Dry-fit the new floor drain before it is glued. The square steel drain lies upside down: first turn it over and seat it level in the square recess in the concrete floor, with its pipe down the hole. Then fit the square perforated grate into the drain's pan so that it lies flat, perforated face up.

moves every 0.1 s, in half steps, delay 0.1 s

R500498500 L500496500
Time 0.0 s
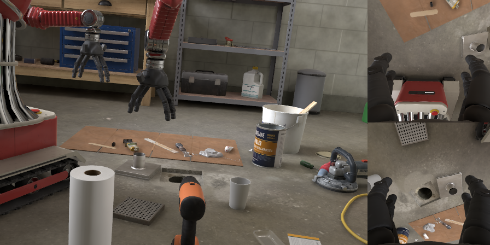C513 R479568573500600500411500546126t518426647i518574647m482574647r482426647e487457510 L407553658500600500589500454126t518574647i518426647m482426647r482574647e326496671

Rt500498499i500503499m500503499r500497499
Rt500490495i500510495m500510495r500490495
Rt500481488i500520489m500520489r500480489
Rt500476483i500524485m500524485r500476485
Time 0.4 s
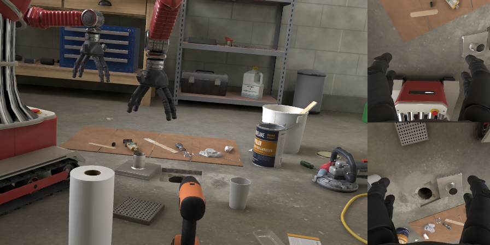C513 R479568573500600500411500546126t518420643i518580644m482580644r482420644e487458510 L407553658500600500589500454126t518574647i518426647m482426647r482574647e326496671

Rt500483485i500519486m500519486r500481486
Rt500492492
Ri500504496m500504496r500496496
hold
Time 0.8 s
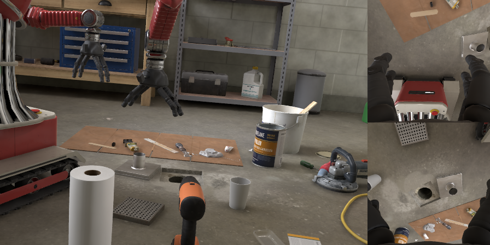C513 R479568573500600500411500546126t518399627i518601629m482601629r482399629e487458510 L407553658500600500589500454126t518574647i518426647m482426647r482574647e326496671

hold
R498502498e502502502 L498504498e501496508
R498512496e505506508 L498516496e504494520
R498520498e509510513 L498522498e506494529
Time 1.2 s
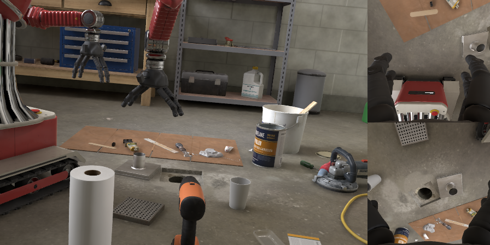C513 R479569573500600500411500546126t518399627i518602629m482602629r482398629e487458510 L407555658500600500589500454126t518574647i518426647m482426647r482574647e326495671

R500514500e507506511 L500512502e506492527
R502500502e506500506 L500498504e505488516
hold
hold
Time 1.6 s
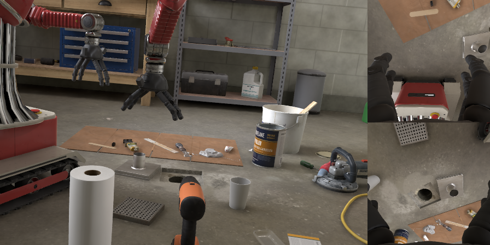C513 R479571573500600500411500546126t518399627i518602629m482602629r482398629e489458512 L407557658500600500589500454126t518574647i518426647m482426647r482574647e327493676

hold
R500498500 L500498498
R496502506504498498500t500504503i500496503m500496503r500504503 L502494498503506492500t500496500i500504500m500504500r500496500
R490512519512496495500t500507506i500492505m500492505r500508505 L504488500508516481500t500493500i500507500m500507500r500493500
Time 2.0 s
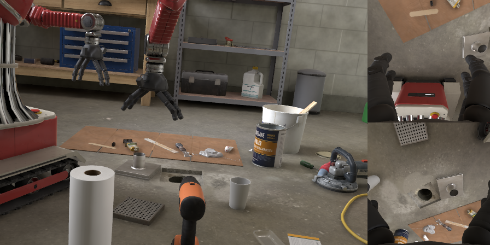C513 R479571573500600500411500546126t518399627i518602629m482602629r482398629e489458512 L407557658500600500589500454126t518574647i518426647m482426647r482574647e327493676

R481526533523492492500t500510508i500489507m500489507r500511507 L504484500512528469500t500491500i500509500m500509500r500491500
R476540548531490488500t500510508i500488507m500488507r500512507 L506480498515536459500t500490500i500510500m500510500r500490500
R469550560537488485500t500511508i500489507m500489507r500511507 L508480497518540453500t500491500i500510500m500510500r500490500
R469554566539488483500t500511508i500490507m500490507r500510507 L508482497518538453500t500493500i500510500m500510500r500490500
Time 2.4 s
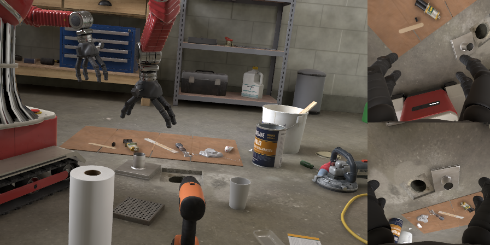C513 R475578582506598518408498540126t518411637i518589637m482589637r482411637e486467509 L409554658526596506575485435107t518561647i518438647m482438647r482562647e318493679

R469560568539488485500t500510507i500490507m500490507r500510507 L506486494520538453500t500495500i500511500m500511500r500489500
R468564570539486485500t500510506i500489507m500489507r500511507 L505488492520536449500t500495500i500511500m500511500r500489500
R473562568535488487500t500509504i500488505m500488505r500512505 L505488490520534449500t500494500i500511500m500511500r500489500
R477564566529490488500t500508501i500488502m500488502r500512502 L503490488520534447500t500493500i500504500m500504500r500496500
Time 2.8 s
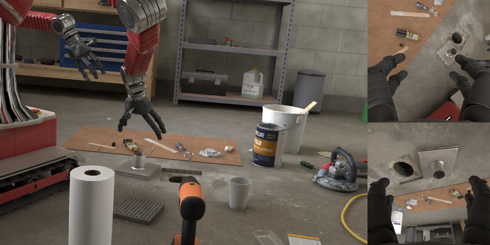C513 R469591597513588545405498531126t518424646i518577645m482577645r482423645e473488505 L411551657559580508547474415086t518554647i518452647m482452647r482548647e302495679

R484556555521494490500t500506501i500489501m500489501r500511501 L503492486520532451500t500492500i500505500m500505500r500495500e427534464
R489540537512496495500t500504500i500490500m500490500r500510500 L501496486517524459500t500495500i500501500m500501500r500499500e433558438
R494528528508498497500t500503500i500490500m500490500r500510500 L501498488515520465500t500497500i500512499m500512499r500488499e442566425
R496524524t500505500i500489500m500489500r500511500 L499500488515520463500t500502500i500501500m500501500r500498500e452556428
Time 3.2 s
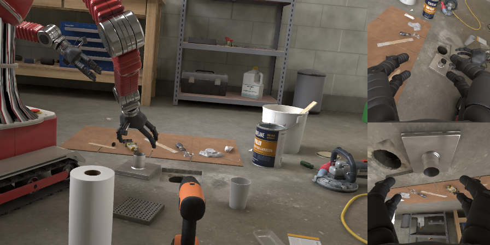C513 R466602608515581557404500526114t518432647i518562647m482562647r482438647e460504508 L413549654583556502519476405073t518546647i518457647m482457647r482543647e286502672

R496524522504500498500t500508500i500489500m500489500r500511500 L499502482518522455500t500498500i500499500m500499500r500501500e459544435
R499518516t500509500i500489500m500489500r500511500 L500504476520524447500t500497500e472534446
Rt500510500i500489500m500489500r500511500 L500506472523524444500
R500500502t500510500i500490500m500490500r500510500 L500506472520520445500e511514487
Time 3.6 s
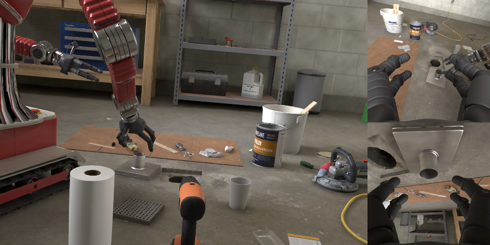C513 R465607613516579559403500526090t518442647i518548647m482548647r482452647e456510512 L413550650596527493496486401069t518544647i518458647m482458647r482542647e278512658

Rt500510500i500496500m500496500r500504500 L498504472518516455500e522508500
Rt500509500i500497500m500497500r500503500 L497500482512510469500
Rt500509500 L499498492505506484500
Rt500502500i500490499m500490499r500510499
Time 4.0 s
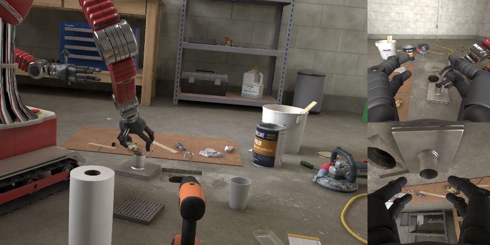C513 R465607613516579559403500526071t518455647i518542647m482542647r482458647e456510513 L413550645599500484484500401069t518543647i518458647m482458647r482542647e280514657

Ri500499500m500499500r500501500
Rt500502500 L500496498
hold
hold
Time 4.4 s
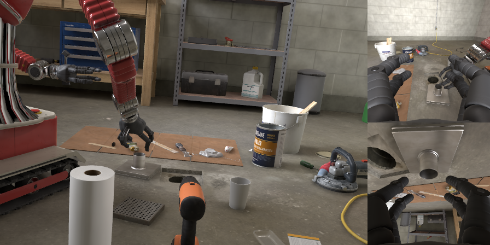C513 R465607613516579559403500526066t518458647i518539647m482539647r482461647e456510513 L413550645599500484484500401069t518543647i518458647m482458647r482542647e281514657

R500494498 L500494498
hold
hold
hold
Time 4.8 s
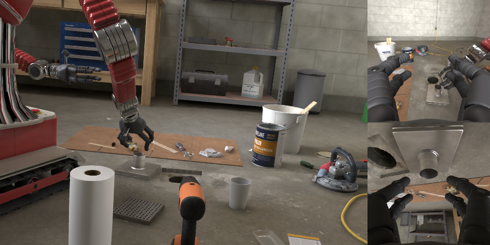C513 R465607612516579559403500526065t518459647i518540647m482540647r482460647e456510512 L413550644599500484484500401069t518543647i518458647m482458647r482542647e281514657

R502506506
R503518514
R504530522500498500500
R506534529
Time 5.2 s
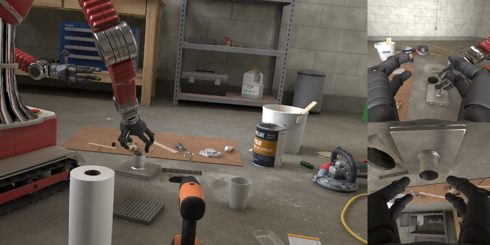C513 R465610614516579559403500526065t518459647i518540647m482540647r482460647e456511514 L413550645599500484484500401069t518543647i518458647m482458647r482542647e281514657

R508536529
R506530525
R505524518
R503514512
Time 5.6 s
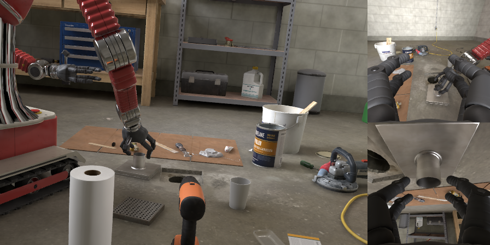C513 R467617620515579559403500525065t518459647i518540647m482540647r482460647e455516523 L413550645599500484484500401069t518543647i518458647m482458647r482542647e281514657

R502506506
hold
hold
hold
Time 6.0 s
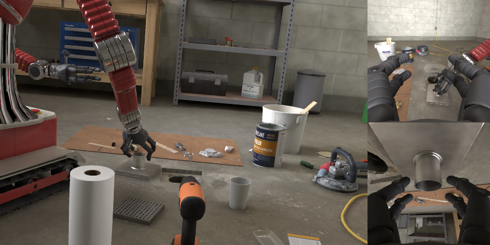C513 R467619621515579559403500525065t518459647i518540647m482540647r482460647e454517525 L413550645599500484484500401069t518543647i518458647m482458647r482542647e281514657

Rt500503500i500497500m500497500r500503500
Rt500507500i500493500m500493500r500507500
Rt500510500i500490500m500490500r500510500
Rt500511500i500489500m500489500r500511500
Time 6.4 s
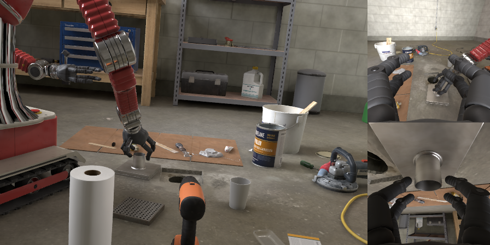C513 R467619621515579559403500525056t518464647i518536647m482536647r482464647e454517525 L413550645599500484484500401069t518543647i518458647m482458647r482542647e281514657

Rt500511500i500488500m500488500r500512500
Rt500500499i500492500m500488500r500512500
Rt500504499i500495499m500497499r500503499
Rt500510497i500487496m500493497r500507497
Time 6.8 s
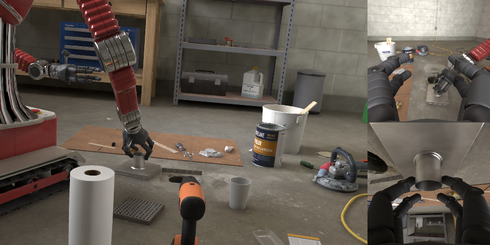C513 R467619621515579559403500525045t518469647i518529648m482522647r482478647e454517525 L413550645599500484484500401069t518543647i518458647m482458647r482542647e281514657

Rt500517495i500481493m500487494r500513494
Rt500518495i500478493m500486494r500514494
Rt500518495i500477493m500489496r500511496
Rm500495499r500505499
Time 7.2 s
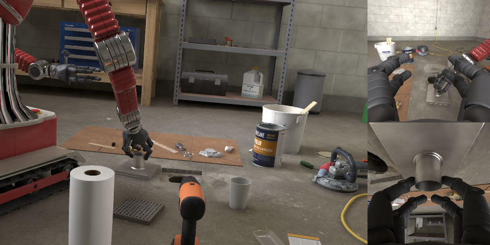C513 R467619621515579559403500525042t518471647i518529647m482510641r482490641e454517525 L413550644599500484484500401069t518543647i518458647m482458647r482542647e281514657

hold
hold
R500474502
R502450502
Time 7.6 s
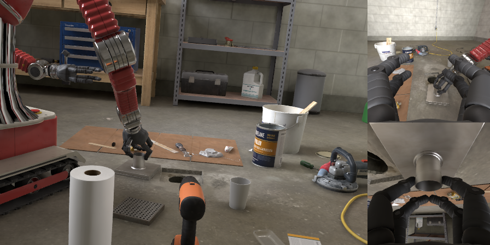C513 R467619621515579559403500525042t519471647i518529647m482507641r482493641e454517525 L413550644599500484484500401069t518543647i518458647m482458647r482542647e281514657

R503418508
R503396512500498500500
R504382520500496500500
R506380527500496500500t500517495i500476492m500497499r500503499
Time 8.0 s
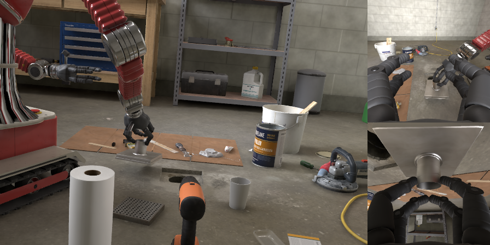C513 R467601623515579559403500525020t519481644i518518644m482507641r482493641e461511520 L413550645599500484484500401069t518543647i518458647m482458647r482542647e281514657

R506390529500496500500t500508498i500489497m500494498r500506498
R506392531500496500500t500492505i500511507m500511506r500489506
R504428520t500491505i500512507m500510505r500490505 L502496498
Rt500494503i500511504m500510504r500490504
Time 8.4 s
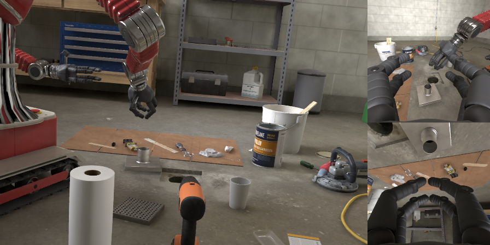C513 R469578629514579559402501522009t519485645i518510644m482511644r482489644e472500520 L413550645599500484484500401069t518543647i518458647m482458647r482542647e281514657

R500498500t500499501i500504501
Rt500499501i500503501m500503501r500497501
R500504498500496500500t500496500i500505500m500505500r500495500
R500518498500492500500t500493500i500508500m500508500r500492500
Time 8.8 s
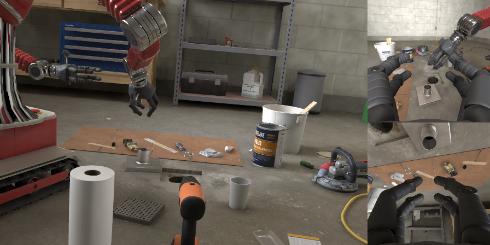C513 R469578630513580559402500522020t519482647i518518647m482518647r482482647e474499520 L413550644599500484484500401069t518543647i518458647m482458647r482542647e281514657

R502534498500486500500t500490500i500510500m500510500r500490500
R504548498500482500500t500489500i500511500m500511500r500489500
R504556498500478500500t500489500i500512500m500511500r500489500
R502562498500478500500t500489500i500512500m500512500r500488500
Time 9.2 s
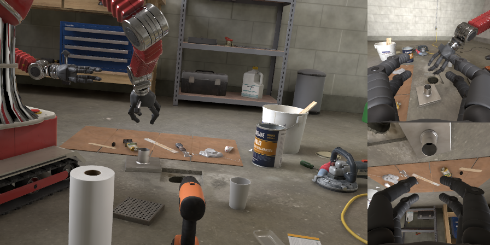C513 R469586629507580560401500511044t519469647i518529647m482530647r482470647e474499522 L413550644599500484484500401069t518543647i518458647m482458647r482542647e281514657

R504562498500478500500t500492500i500509500m500509500r500491500
R504562498500478500500
R504562502500478500500
R502560506500480502500
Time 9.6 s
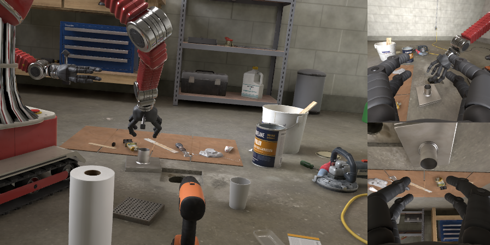C513 R469601629497580560400500494064t519460647i518539647m482540647r482460647e476500530 L413550644599500484484500401069t518543647i518458647m482458647r482542647e281514657

R501556516500486500500
R500552526
R494544530500498500500
R496536528
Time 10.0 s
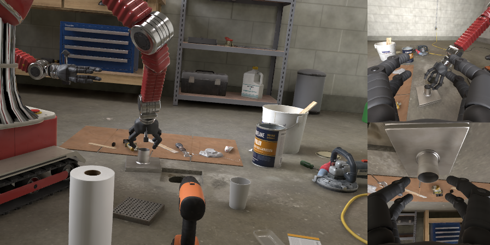C513 R469613633492579560401500486064t519460647i518540647m482540647r482460647e477502544 L413550644599500484484500401069t518543647i518458647m482458647r482542647e281514657

R496526524
R497518516
R499508510
hold
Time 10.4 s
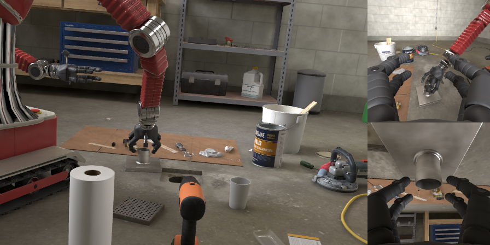C513 R469619638491579560401500486064t519460647i518540647m482540647r482460647e475505553 L413550644599500484484500401069t518543647i518458647m482458647r482542647e281514657

hold
Rt500501500i500499500m500499500r500501500
Rt500504500i500496500m500496500r500504500
Rt500508500i500492500m500492500r500508500
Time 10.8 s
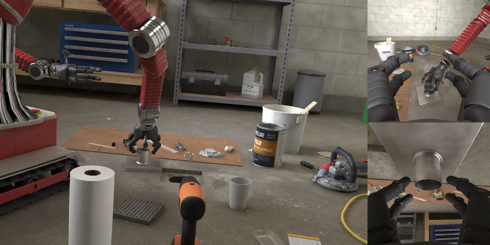C513 R469619638491579560401500486063t519460647i518540647m482540647r482460647e475505554 L413550644599500484484500401069t518543647i518458647m482458647r482542647e281514657

Rt500510500i500490500m500490500r500510500
Rt500511500i500489500m500489500r500511500
Rt500511500i500489500m500489500r500511500
Rt500499500i500500499m500488500r500512500
